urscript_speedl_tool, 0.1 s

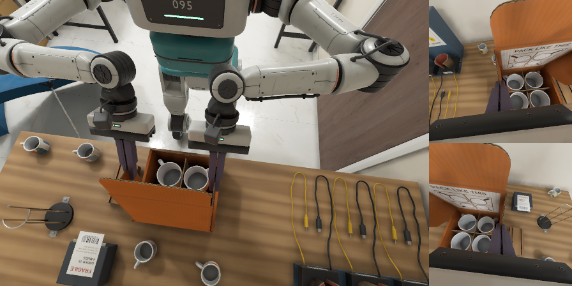R -206 534 118, -8 80 -59, -99 0 15, 2. L 9 533 89, -6 80 -59, -99 0 10, 2. Base. Camera 1559, 2 94 35, 100 -2 0

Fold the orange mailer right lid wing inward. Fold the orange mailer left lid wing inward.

speedl(in_tool([-0.084, 0.000, 0.011, -0.02, 0.47, 0.08]), a=5) # right
rq_move(255) # right
speedl(in_tool([-0.085, 0.000, 0.010, 0.00, 0.48, -0.04]), a=5) # left
rq_move(255) # left
set_base([0.000, 0.000, 0.00])
